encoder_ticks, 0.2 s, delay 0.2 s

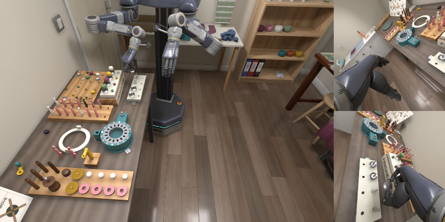R joints 20 91 -92 107 55 -98 105, 468 -59 970, 0 0 -100, 94 -35 0, 17, tips 17 24 107, 18 68 108, 6 45 65, -10 42 58, -22 41 52. L joints 41 82 -56 93 56 -97 38, 559 205 1096, 0 0 -100, -100 0 0, 96, tips 15 12 123, 21 -106 124, 4 -106 125, -13 -107 122, -28 -104 102. Torso joints 563. Base. Camera 1361 421 1629, -67 -18 -72, -27 96 1
2280,3089,997,3263,2673,932,3246,17,17,24,107,18,68,108,6,45,65,-10,42,58,-22,41,52,2511,2985,1415,3111,2687,944,2483,96,15,12,123,21,-106,124,4,-106,125,-13,-107,122,-28,-104,102,563,0,0,2048

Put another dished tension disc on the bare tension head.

2251,3010,917,3236,2586,975,3288,2,17,27,106,18,64,106,6,45,65,-10,42,58,-22,41,53,2512,2984,1414,3112,2686,945,2483,96,15,12,123,21,-106,124,4,-106,125,-13,-107,122,-28,-104,102,565,0,0,2048
